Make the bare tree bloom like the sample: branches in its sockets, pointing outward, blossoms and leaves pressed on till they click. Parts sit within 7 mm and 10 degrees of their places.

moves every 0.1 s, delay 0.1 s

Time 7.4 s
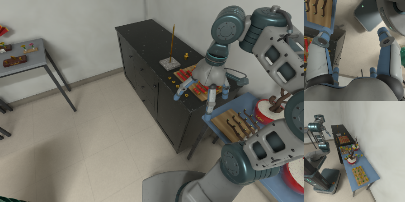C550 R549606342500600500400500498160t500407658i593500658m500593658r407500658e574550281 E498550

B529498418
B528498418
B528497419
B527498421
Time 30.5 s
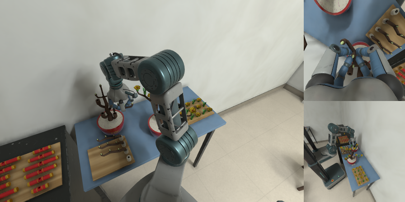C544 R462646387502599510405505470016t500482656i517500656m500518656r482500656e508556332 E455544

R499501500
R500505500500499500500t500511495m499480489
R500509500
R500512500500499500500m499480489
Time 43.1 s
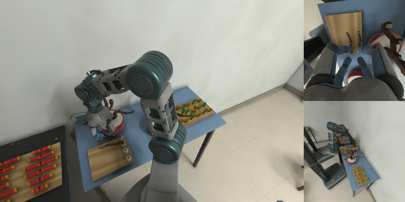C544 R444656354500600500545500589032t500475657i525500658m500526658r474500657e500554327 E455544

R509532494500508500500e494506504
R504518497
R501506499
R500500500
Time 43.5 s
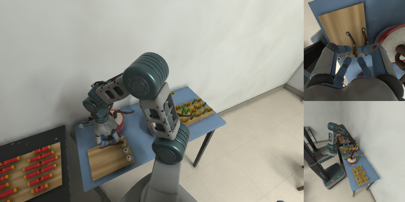C544 R448667352501600500554500584032t500475657i525500658m500526658r474500657e498556328 E455544

hold
R500501500
R499506500
R498512499
R499517499
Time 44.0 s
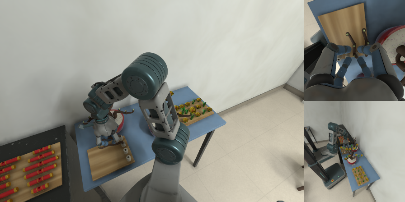C544 R447669352500600500553500585032t500475657i525500658m500526658r474500657e497556329 E455544

R499518499
R500518500
R500517500
R500515500
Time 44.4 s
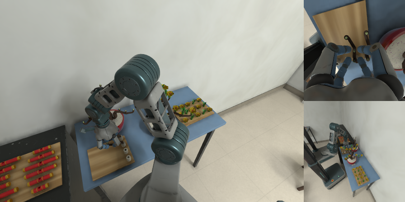C544 R447676351501600500553500585032t500475657i525500658m500526658r474500657e493558331 E455544

R500512500
R500507500500501501500
hold
hold
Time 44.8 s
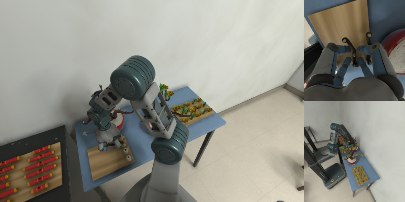C544 R447681351500600500554500584032t500475657i525500658m500526658r474500657e489560332 E455544

Rt500505500i495500500m500495500r505500500
hold
Rt500505500i494500500m500495500r505500500
Rt500505500i494500500m500495500r505500500
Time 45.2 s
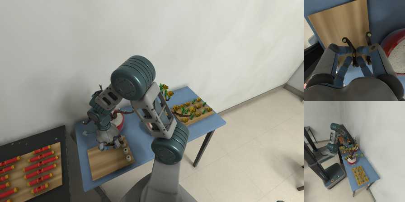C544 R447681351500600500554500584024t500479658i522500658m500522658r478500657e489560332 E455544

Rt500505500i494500500m500495500r505500500
Rt500502499i497500499m500498499r502500499
Rt500506496i489500494m500490495r509500495
Rt500512493i481500489m500482490r518500490
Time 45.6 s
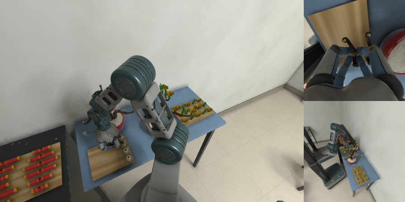C544 R447681351500600500554500584020t500481658i519500659m500520658r480500658e490560332 E455544

R500499500t500515492i477500486m500478487r522500487
R500494500r521500488
R500487500i479500488
R500483500t500513493m500480489
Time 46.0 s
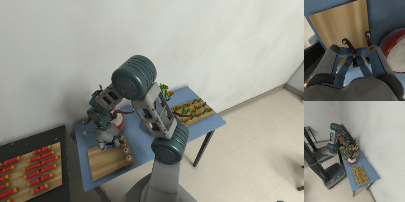C544 R447679351500600500554500584016t500483656i517500657m500518656r482500656e490560332 E455544

R499480500
R497473501
R495465503500502500500
R490457507500505500500
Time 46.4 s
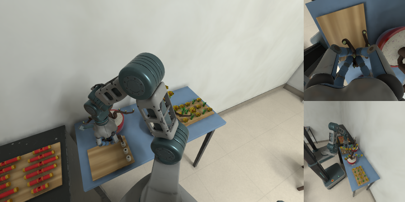C544 R447669352499600500554500584015t500483656i517500657m500518656r482500656e496557329 E455544

R485452509500508499500
R481449511500510499500
R479449513500511499500
R478451515500511500500
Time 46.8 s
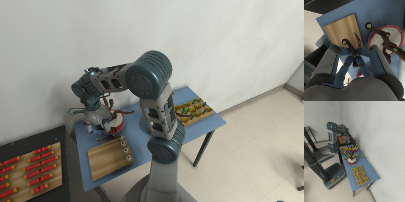C544 R440648356500600500564500577015t500483656i517500657m500518656r482500656e500554327 E455544

R476454518501512502500
R473458522502512504500
R471462527504512507500
R469469533505512509500e486505511
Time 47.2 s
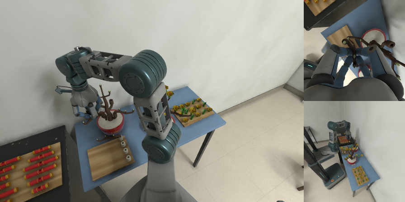C544 R430629364495600502576502565015t500483656i517500657m500518656r482500656e496554328 E455544

R468475538505511509500
R471482542505511509500
R474486544504510507500
R483491542499508499500
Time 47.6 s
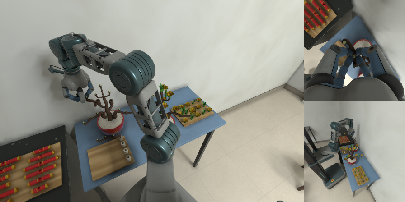C544 R417619380484598510585508552015t500483656i517500657m500518656r482500656e489557333 E455544

R491498538494506491500
R494509531492504488500e454530534
R496516522492503489500e462531528
R500513512e478519517
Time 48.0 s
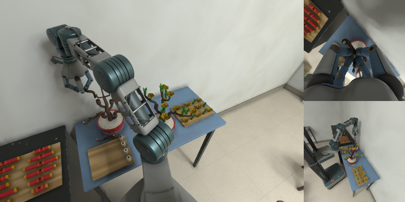C544 R414620395496600503590502545015t500483656i517500657m500518656r482500656e473566346 E455544

R500506504498500498500
hold
hold
R500506500
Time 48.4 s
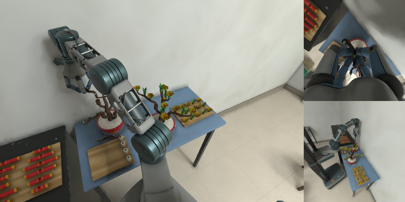C544 R414622397500600500590500544015t500483656i517500657m500518656r482500656e467571350 E455544

R500510499t500512494
R500512499
R500513500
R501513500e502496498
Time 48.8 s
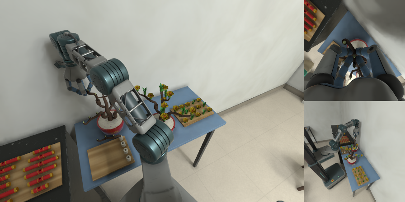C544 R414626397500600500590500544016t500483656i517500657m500518656r482500656e467571350 E455544

R501513500e501494499
R500512500500500500500e501496498
R500511500
R500507500
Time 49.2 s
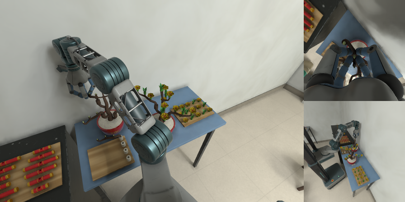C544 R414632397500600500590500544015t500483656i517500657m500518656r482500656e468570349 E455544

hold
R501500500
hold
Rt500509496i484500492m499484492r515500492
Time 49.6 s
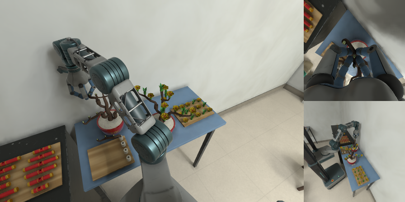C544 R414633397500600500590500544015t500483656i517500657m500518656r482500656e468570349 E455544

Rt500503499i494500498m500495498r505500498
Rt500499500i501500500m500501500r499500500
Rt500497500i503500500m500503500r497500500
Rt500495500i505500500m500505500r495500500
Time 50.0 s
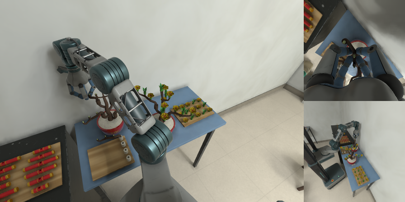C544 R414633397500600500590500544019t500481657i519500658m500519657r481500657e468570349 E455544

hold
hold
Ri503500500
R500499500t500498500m500501500r499500500
R500492500r499500501
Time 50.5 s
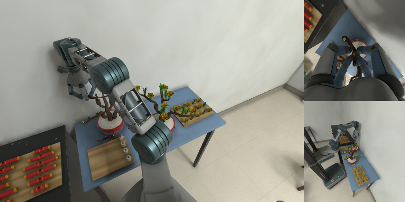C544 R414633397500600500590500544028t500477657i523500658m500524657r476500657e468570349 E455544

R500484500i501500500m500501501r499500501
R500479500501500501500i501500500
R500477499502498503500m500501500r499500500
R502474494506492507500t500499501
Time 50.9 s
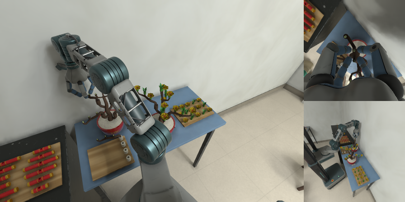C544 R414627397499600501590500544030t500475657i525500658m500525658r475500658e468569348 E455544

R505473487510485510500
R508481479513476510500
R509492475513470507500
R510503475509466500500
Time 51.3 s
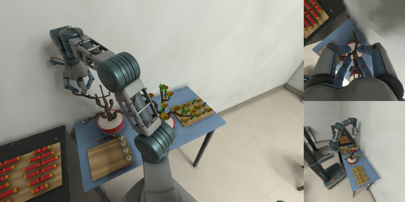C544 R415617392486598512578503562032t500474658i525500658m500525657r475500657e480560340 E455544

R512508477506464493500
R512511480504464490500
R512512482504464489500
R513512484504464489500
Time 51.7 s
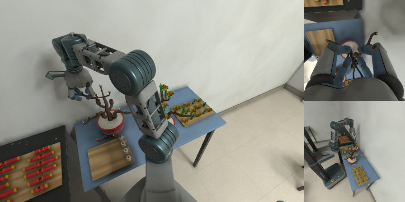C544 R420620382484598515537492592032t500474658i525500658m500525657r475500657e490556332 E455544

R512512484504464489500
R512513485503464490500
R512513486502464490500
R513513487500464491500
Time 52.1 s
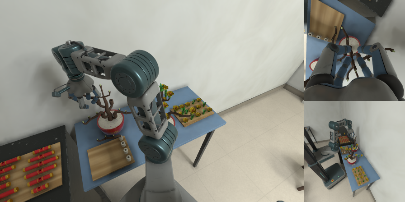C544 R425625376492599515484484597032t500474658i525500658m500525657r475500657e492555329 E455544

R512514487499463491500
R513514488499463492500
R513514488498463493500
R512514488497463493500
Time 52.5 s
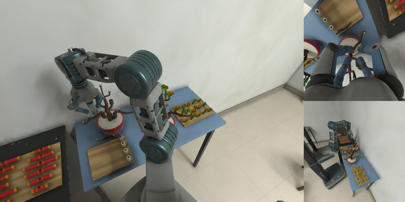C544 R431631370497599512435489575032t500474658i525500658m500525657r475500657e494554327 E455544

R512515489496463494500
R511517489495463495500
R511517490495464496500
R511518491496463498500
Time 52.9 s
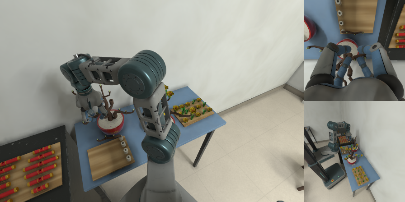C544 R436638365501600506405499530032t500474658i525500658m500525657r475500657e496554327 E455544

R511520492497463500500
R510522494497463500500
R508523496497463500500e503505506
R504525499498463500500
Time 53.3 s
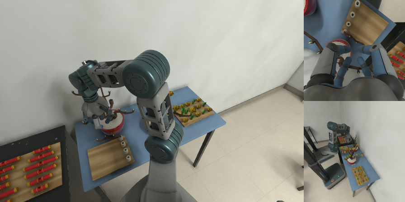C544 R440646361501600502403501477032t500474658i525500658m500525657r475500657e498554328 E455544

R504526501499465501500
R501524501499469501500
R501522501500473500500
R501518502500478500500
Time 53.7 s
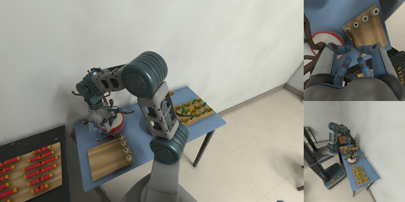C544 R442657361500600499427500432032t500474658i525500658m500525657r475500657e497557331 E455544

R501516501500484501500
R501516501500491501500
R501515500
R500509500
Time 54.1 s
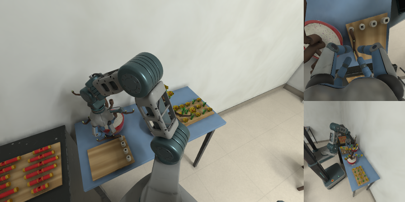C544 R442664362500600499446499416032t500474658i525500658m500525657r475500657e494558333 E455544

R500503500501500500500
R500500500
hold
hold
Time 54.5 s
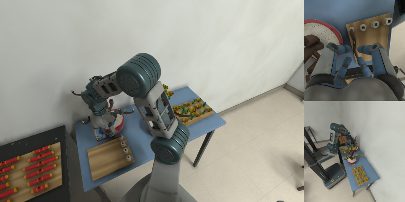C544 R442667362500600500446500416032t500474658i525500658m500525657r475500657e493559333 E455544

hold
R500506500
R500513500
R500518500
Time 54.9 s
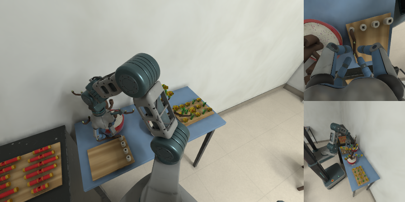C544 R442669362500600500446500416032t500474658i525500658m500525657r475500657e492559334 E455544

R500518500500501500500
R500518500
R499517501
R500515500
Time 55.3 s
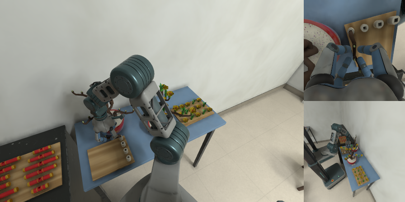C544 R442676362500600500445500416032t500474658i525500658m500525657r475500657e488561336 E455544

R500512500t500506500i495500500m500496500r505500500
R500507500
Rt500506499i495500500m500496500r505500500
Rt500506499i495500500m500496500r505500500
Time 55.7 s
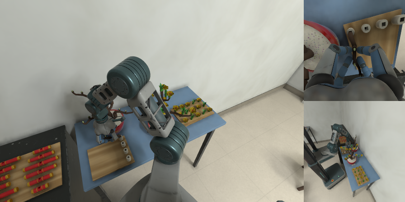C544 R442681362500600500445500416024t500479658i522500658m500522657r478500658e486563337 E455544

Rt500501500i499500500m500495500r505500500
Rm500495500r503500500
Rt500504498i495500498m500496498r504500498
Rt500510495i485500493m500489494r512500493
Rt500515492i478500488m500481489r520500488
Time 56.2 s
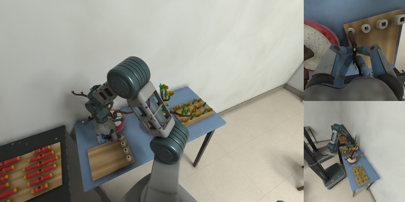C544 R442681362500600500445500416020t500480658i521500658m500520658r481500658e486563337 E455544

Rt500515492i476500487m500479488r522500487
R500499500
R500493500r520500489
R500487500
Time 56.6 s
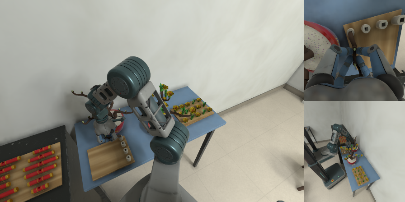C544 R442680362500600500445500416016t500483656i518500657m500518656r483500656e486563337 E455544

R500483500
R500481500500501500500
R504474501500505500500
R509467503500511500500
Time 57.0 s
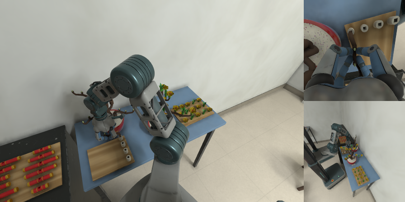C544 R442674362500600500445500417016t500483656i518500657m500518656r483500656e489561335 E455544

R517462506499521500500
R523460508499531499500
R526462509500536499500
R526466509500537500500
